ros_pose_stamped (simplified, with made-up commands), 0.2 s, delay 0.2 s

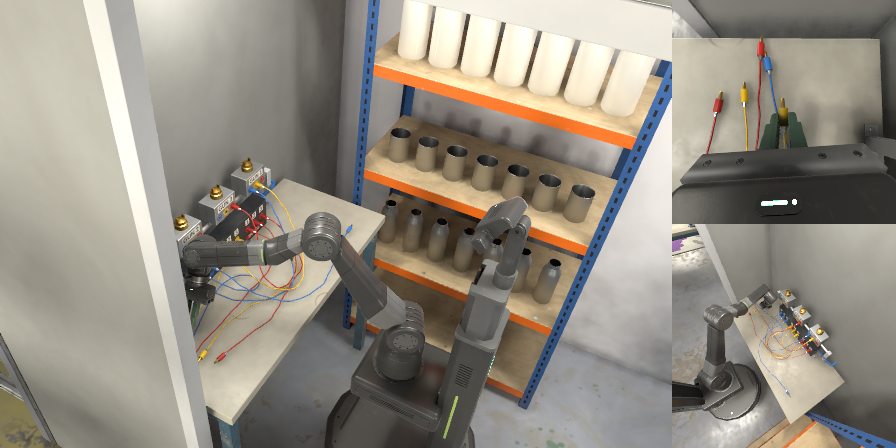R 621 320 863, -6 49 -87, 99 11 0, 12. Base. Camera -249 1150 2256, 33 -68 -66, -88 -47 4
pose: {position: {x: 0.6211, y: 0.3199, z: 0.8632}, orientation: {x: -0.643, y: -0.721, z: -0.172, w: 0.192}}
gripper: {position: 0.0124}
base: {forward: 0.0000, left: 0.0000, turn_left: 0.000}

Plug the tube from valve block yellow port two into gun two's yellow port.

pose: {position: {x: 0.6198, y: 0.3043, z: 0.8900}, orientation: {x: -0.695, y: -0.670, z: -0.188, w: 0.180}}
gripper: {position: 0.0000}
